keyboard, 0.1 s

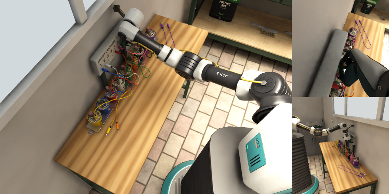R -122 873 821, -52 82 -22, 46 49 74, 0, tips 13 36 105, 19 56 108, 7 46 63, -10 44 55, -22 42 50. Base. Camera 1064, -1 86 51, 100 1 0

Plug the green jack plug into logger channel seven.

> a1
